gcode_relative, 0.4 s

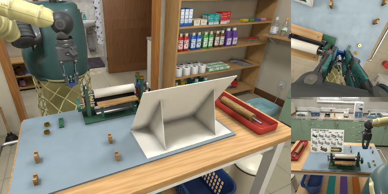R 641 -170 1100, 0 -1 -100, -27 -96 1, 24. Base. Camera 1475 -446 1439, -68 57 -46, 64 77 0

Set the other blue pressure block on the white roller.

G91 G1 X-26.2 Y55.6 Z-10.5 A0.0 B0.0 C0.0 S15.1
